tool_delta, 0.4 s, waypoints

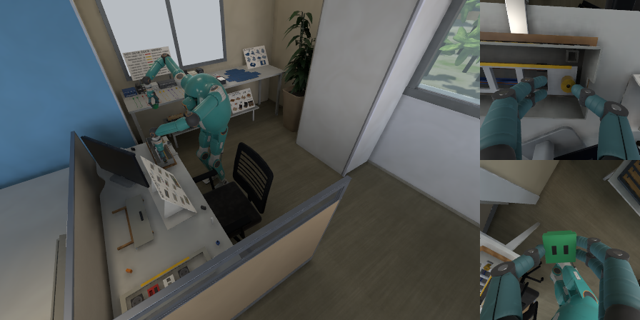R -846 857 1800, 0 100 1, 31 -1 95, 42, tips 0 -29 145, 12 29 146, -12 29 146. L -623 1002 1183, -1 100 -2, 52 -1 -85, 37, tips 0 27 144, 12 -28 147, -12 -28 146. Base. Camera 1815, -2 66 75, 100 3 0

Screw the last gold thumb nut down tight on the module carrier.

R500499499500500500485t500528490i500476492m500476492 L500501508501500500506t500506502i500500500m500500500 B500500500
